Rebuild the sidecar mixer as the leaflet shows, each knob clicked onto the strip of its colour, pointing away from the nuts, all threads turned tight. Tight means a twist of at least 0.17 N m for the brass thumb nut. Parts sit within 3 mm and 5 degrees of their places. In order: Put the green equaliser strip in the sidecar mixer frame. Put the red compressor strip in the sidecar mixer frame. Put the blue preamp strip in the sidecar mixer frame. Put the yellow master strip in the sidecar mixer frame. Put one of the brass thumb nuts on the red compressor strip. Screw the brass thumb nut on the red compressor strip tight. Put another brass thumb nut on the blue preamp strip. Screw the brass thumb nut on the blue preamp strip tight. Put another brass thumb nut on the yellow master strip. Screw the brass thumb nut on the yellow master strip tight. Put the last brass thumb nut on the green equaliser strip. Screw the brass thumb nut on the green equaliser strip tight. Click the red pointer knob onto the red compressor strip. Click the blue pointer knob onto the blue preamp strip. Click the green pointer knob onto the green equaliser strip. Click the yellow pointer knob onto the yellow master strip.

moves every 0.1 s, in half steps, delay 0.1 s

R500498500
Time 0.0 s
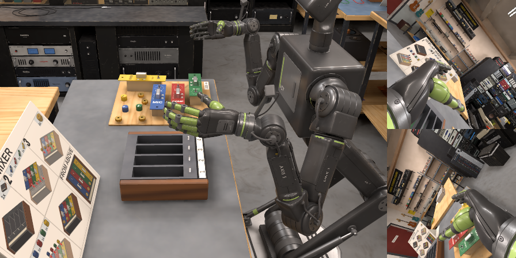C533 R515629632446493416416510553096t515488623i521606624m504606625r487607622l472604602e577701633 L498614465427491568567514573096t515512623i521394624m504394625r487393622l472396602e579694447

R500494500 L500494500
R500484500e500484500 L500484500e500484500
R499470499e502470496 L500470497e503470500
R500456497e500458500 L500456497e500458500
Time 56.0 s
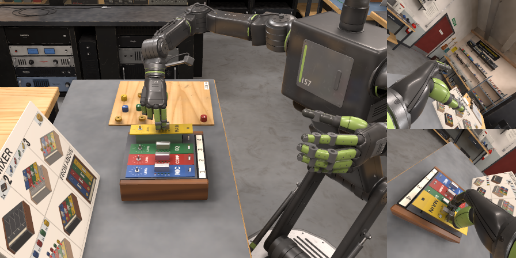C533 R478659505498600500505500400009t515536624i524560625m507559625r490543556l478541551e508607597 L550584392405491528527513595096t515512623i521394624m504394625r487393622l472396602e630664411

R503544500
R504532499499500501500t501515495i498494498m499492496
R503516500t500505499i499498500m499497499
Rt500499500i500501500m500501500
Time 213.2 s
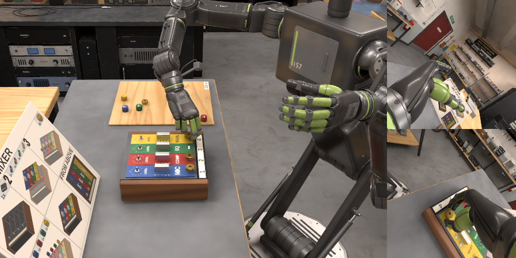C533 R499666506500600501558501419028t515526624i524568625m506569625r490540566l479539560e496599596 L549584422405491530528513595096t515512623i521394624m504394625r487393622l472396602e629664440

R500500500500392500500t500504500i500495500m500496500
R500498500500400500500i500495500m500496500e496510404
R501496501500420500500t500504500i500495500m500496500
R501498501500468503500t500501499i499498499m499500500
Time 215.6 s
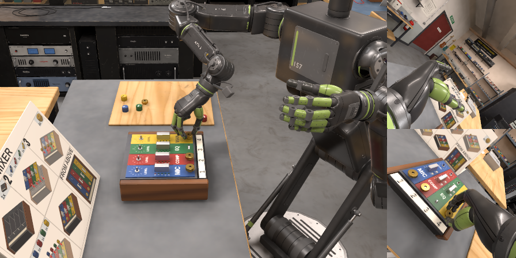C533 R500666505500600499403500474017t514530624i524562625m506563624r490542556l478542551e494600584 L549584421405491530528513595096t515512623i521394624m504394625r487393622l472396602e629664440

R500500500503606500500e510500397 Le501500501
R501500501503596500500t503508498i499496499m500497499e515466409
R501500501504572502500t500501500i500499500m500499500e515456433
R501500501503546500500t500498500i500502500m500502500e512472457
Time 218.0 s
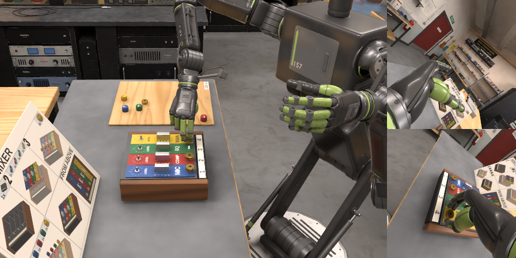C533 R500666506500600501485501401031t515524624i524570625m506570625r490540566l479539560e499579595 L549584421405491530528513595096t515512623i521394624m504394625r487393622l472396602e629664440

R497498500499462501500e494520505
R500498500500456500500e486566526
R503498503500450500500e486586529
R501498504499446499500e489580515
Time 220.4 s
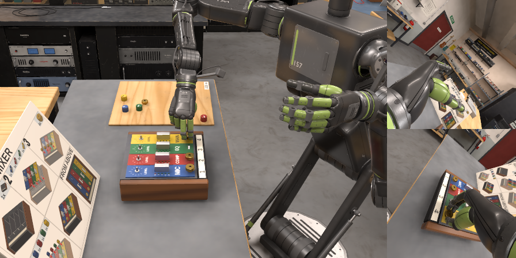C533 R499666506500600500476500403017t514530624i524562625m506562625r491541557l479540552e497594602 L549584421405491530528513595096t515512623i521394624m504394625r487393622l472396602e630664440

R503500500501570501500m500493498
R503500500501582501500m500493497r499501499l500501499
R503500500501592501500r500501499e486516434
R503500500500600500500
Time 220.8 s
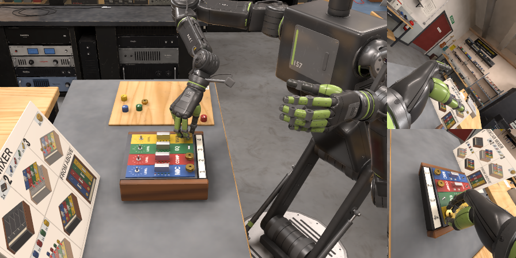C533 R499666506500600500426500433017t515530624i524562626m506562625r490542556l478542551e495598594 L549584422405491530528514595096t515512623i521394624m504394625r487393622l472396602e630664440

R501500501503604500500e489514402
R500500500503604500500
R500500500503604500500e502520398
R501500501503604500500e509498400 Le499500501
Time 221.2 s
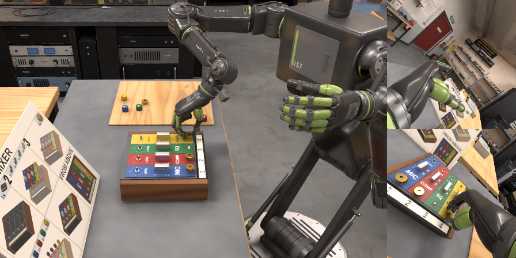C533 R500666505500600499400500495017t515529625i524561625m506561625r490542556l478542551e494600579 L549584421405491530528513595096t515512623i521394624m504394625r487393622l472396602e629664440

R501500501503594500500t502509498i499496499m500496499e514468412
R501500501503570500500t500502500i500499500m500499500e516458431
R501500501503544500500t500498500i500502500m500502500e514466455
R501500501503522500500t501496500i500504500m500504500
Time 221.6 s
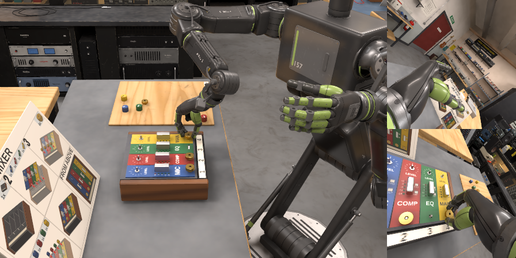C533 R500666505499600499416500555019t513528625i524562626m506563625r490542556l478542551e497594559 L549584421405491530528513595096t515512623i521394624m504394625r487393622l472396602e629664440

Rt502493500i500509500m500507500r500499502l500499501
Rm500508500r500497503
Rt501498500m500505500r500499506l501498505
Ri500501500m500501500r500499504l501499504
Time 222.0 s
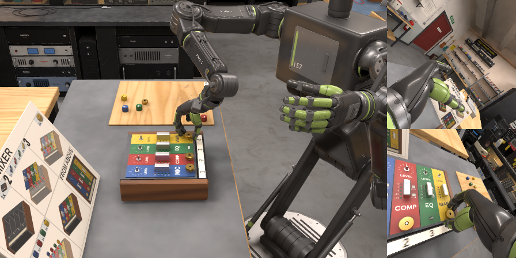C533 R500667505500600500418500557033t515522625i524570626m506570625r490540558l478541552e497594558 L549584421405491530528513595096t515512623i521394624m504394625r487393622l472396602e629664440

R503498503500490500500r500500503
R501498504499474499500r500500502l501499503
R500498503499448499500r500500502
R500498503500418500500r500500502l500499503e492474551
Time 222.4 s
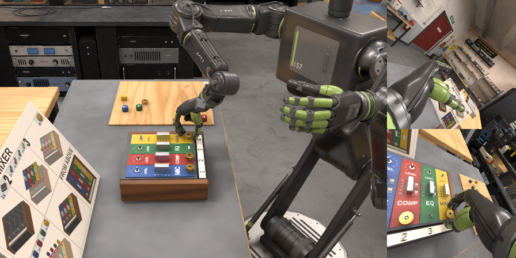C533 R500667505500600500408500539032t515523625i524570626m506570625r490540563l479539557e496593562 L549584421405491530528513595096t515512623i521394624m504394625r487393622l472396602e629664440

R501498504500400500500r500500502
R503498503499394499500r500500502
R503498503499392499500l500501501e496486603
R501498501497392500500
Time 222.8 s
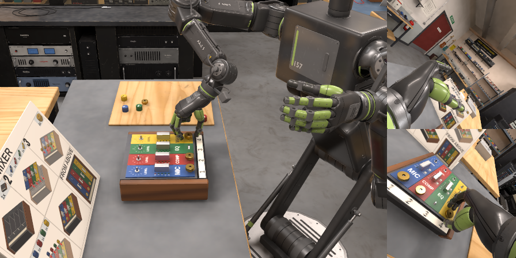C533 R500667505500600501404500472032t515523625i524570626m506570625r490540565l478538559e495589575 L549584421405491530528513595096t515512623i521394624m504394625r487393622l472396602e630664440

R501498501496396498500e509490594
R501498501497402497500
R501496501499414499500
R500496500497436500500e511468515
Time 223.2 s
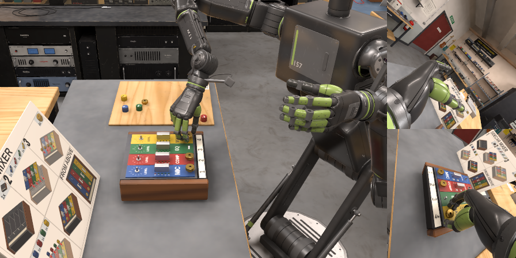C533 R500667506500600501451501413032t515523625i524570626m506570625r490540566l478539560e497586594 L549584422405491530528514595096t515512623i521394624m504394625r487393622l472396602e630664440

R500496500497456500500e510454491
R503496500499464499500
R501496501499464499500e508464479
R499498501500464500500e502488490
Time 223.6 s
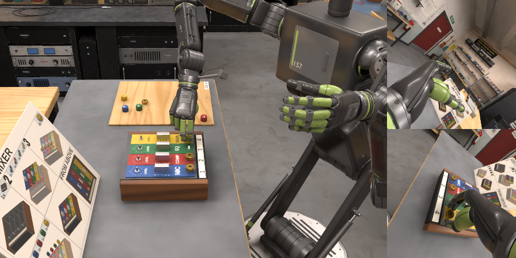C533 R500667506500600500487500401032t515523625i524570626m506570625r490540566l478539560e499576593 L549584421405491530528513595096t515512623i521394624m504394625r487393622l472396602e629664440

R497498500499464501500
R501498501499458501500e487562528
R503498503500452500500e486584532
R501498504500452500500e489580521
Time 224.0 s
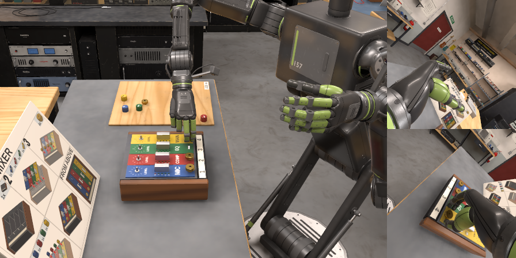C533 R499666505500600500514500401032t515523625i524570626m506570625r490540566l478539560e498581595 L549584421405491530528513595096t515512623i521394624m504394625r487393622l472396602e630664440

R501498501500450500500t500505500i500495500m500497500e491570505
R501498501500430500500t500506500i500494500m500495500e490574482
R501498501499408499500t500506500i500494500
R501498501497396500500t500506500i500494500m500495500
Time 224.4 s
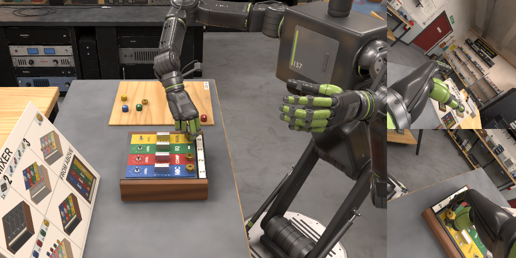C533 R499667506500600501557501418023t515527625i524565626m506567625r490540566l478539560e496598596 L549584422405491530528513595096t515512623i521394624m504394625r487393622l472396602e629664440

R500496500499394501500t500505500i500494500m500495500e491516406
R500496500500410500500t499500499i500499499m500495500
R500496500500434500500t500505498i499496498m500499499
R501498501501494501500t500512497i498493498m500497498r500501498l501500498
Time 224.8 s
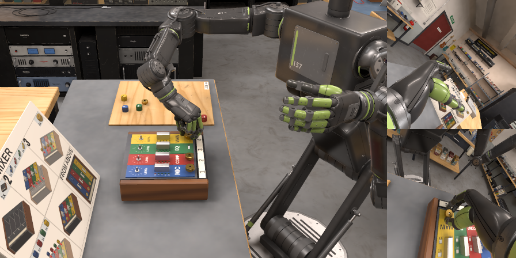C533 R499666505501600500597499475019t516529625i524563626m506563626r490540566l478539560e494604580 L549584421405491530528513595096t515512623i521394624m504394625r487393622l472396602e629664440

R503498503501560501500t501517495i498491497m500496497r500500497e500488554
R501498504500594503500t500515496i499492498l501500497
R503498503500600500500t502511497i499494498m500498499r500500497
R503498500500594500500t503512497i499493498m500496499r500500497l500500498e511480569
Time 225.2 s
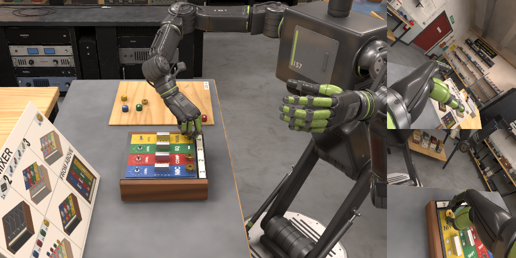C533 R499667506500600500577501436017t513531624i524562625m506563625r490540563l479539557e494602587 L549584422405491530528514595096t515512623i521394624m504394625r487393622l472396602e630664440

R504498499500586500500t504513496i498492498m500495498r500500497l500500498
R503500500500578500500t504515496m500494498r500500497l500500498e510462534
R503500500500568500500l500501498
R503498500500558500500t504515495r500501497l500501498
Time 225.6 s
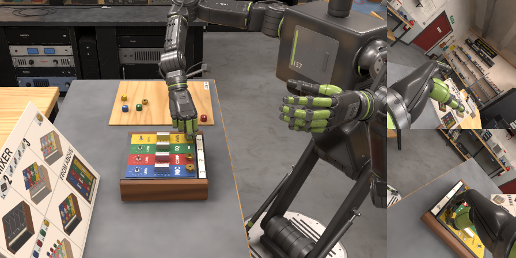C533 R499667506500600500519500402017t514531624i524562626m506563624r490540559l479540554e497594600 L549584422405491530528513595096t515512623i521394624m504394625r487393622l472396602e629664440

R503500500500556500500l500501498e503486503
R503500500500560500500e501514507
R503500500500564500500r499501499l500501498
R503500500501568501500
